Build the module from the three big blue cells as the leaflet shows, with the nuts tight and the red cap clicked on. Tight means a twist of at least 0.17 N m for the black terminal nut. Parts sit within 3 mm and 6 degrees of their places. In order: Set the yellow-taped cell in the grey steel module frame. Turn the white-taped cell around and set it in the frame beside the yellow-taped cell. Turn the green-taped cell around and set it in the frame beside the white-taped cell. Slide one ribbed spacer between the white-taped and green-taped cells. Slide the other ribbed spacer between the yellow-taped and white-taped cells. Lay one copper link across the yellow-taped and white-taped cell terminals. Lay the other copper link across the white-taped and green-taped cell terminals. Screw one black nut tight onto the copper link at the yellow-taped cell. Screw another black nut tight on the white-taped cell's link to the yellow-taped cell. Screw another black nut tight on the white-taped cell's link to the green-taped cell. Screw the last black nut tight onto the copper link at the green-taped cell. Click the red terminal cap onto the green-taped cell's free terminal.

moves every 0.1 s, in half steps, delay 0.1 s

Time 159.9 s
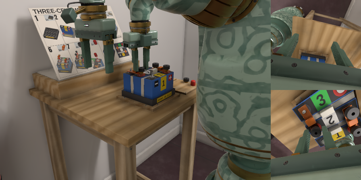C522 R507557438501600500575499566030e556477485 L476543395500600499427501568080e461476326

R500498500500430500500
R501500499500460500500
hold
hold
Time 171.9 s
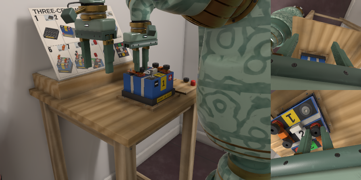C522 R507558438501600500411500453023e556491489 L476543395500600499427501568080e461476326

R501498499500538500500
R501498499500524500500
R500498497500514500500
R500498497500510500500
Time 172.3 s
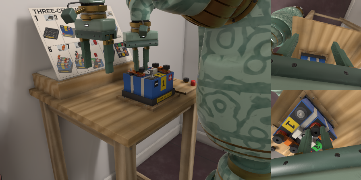C522 R507558438501600500404501473022e556492489 L476543395500600499427501568080e461476326

R501498499500510500500
R500498500500512500500
R500498500500512500500
R500498500500512500500
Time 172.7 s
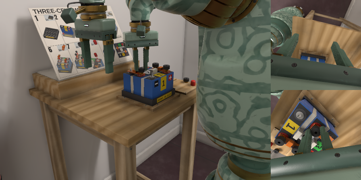C522 R507558438501600500402501480021e556492489 L476543395500600499427501568080e461476326

R500498500500512500500
R499498499500512500500
R500498497500512500500
R500500500500498500500
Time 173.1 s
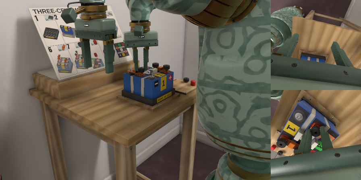C522 R507558438501600500401501487021e556493489 L476543395500600499427500568080e461476326

hold
hold
hold
hold
R500500500500510500500
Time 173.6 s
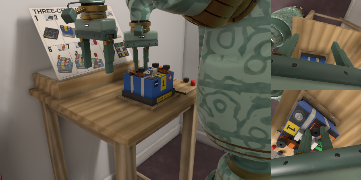C522 R507558438501600500401501485021e556493489 L476543395500600499427500568080e461476326

R500500500500520500500
R500500500500518500500
hold
hold
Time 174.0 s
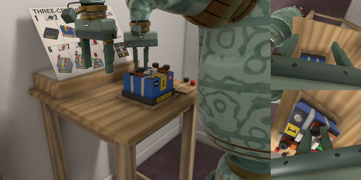C522 R507558438501600500400501494021e556493489 L476543395500600499427500568080e461476326

R501500499500502500510
R501500499500502500509
hold
R500498500
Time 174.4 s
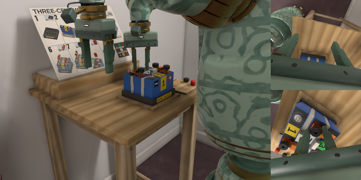C522 R507558438501600500400501495030e556493490 L476543395500600499427501568080e461476326

R500494500
R501478499
R507462502500496500500
R523448517500476500500
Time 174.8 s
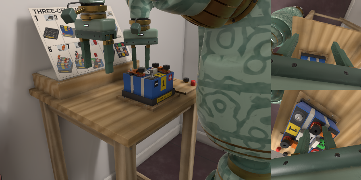C522 R508553438501600500400501494030e557491490 L476543395500600499427501568080e461476326

R542446534500454500500
R562472549500434500500
R575506561500418500505
R581526564500412500500
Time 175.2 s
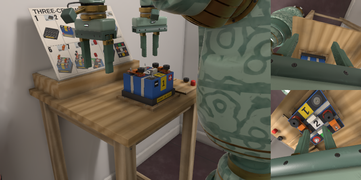C522 R519548448500600500413500451030e569484499 L476543395500600500427500568080e461476325

R582528566500410500500
R581528564501410499500
R581528564501410499500
R582530566500410497500
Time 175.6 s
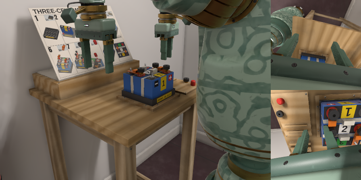C522 R536554462500600500461500408035e588484510 L476543395500600500427501568080e461476325

R582530566501410499500
R578532564501412499500
R575538561501416499500
R560556548500432500500
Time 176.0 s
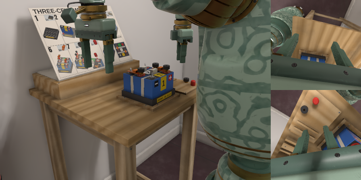C522 R553562476500600500525500403035e610484515 L476543395500600500427500568080e461476325

R541570533500452500500
R522566518501474499500
R507548507
R500524500
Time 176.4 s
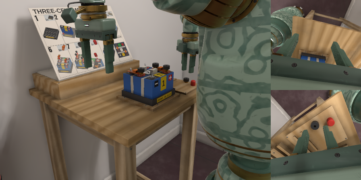C522 R559575480500600500546500411035e615490515 L476543395500600499427501568080e461476325

R501508499500500500500
hold
R500498500
hold
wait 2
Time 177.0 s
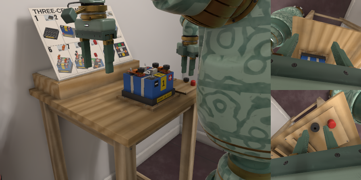C522 R559576480500600500546500411035e615491515 L476543395500600499427500568080e461476326

R497498500
hold
R500500500
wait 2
R500514500
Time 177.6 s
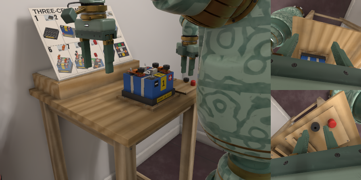C522 R559576480500600500546500411035e615491515 L476543395500600499427500568080e461476326

R500528503
R500534503e490512501
R500530500
R501516499
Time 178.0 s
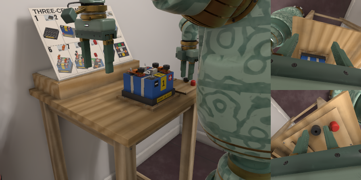C522 R559582481500600500546500411035e613494516 L476543395500600499427500568080e461476326

R501504499500500500465
hold
hold
hold
R500496500
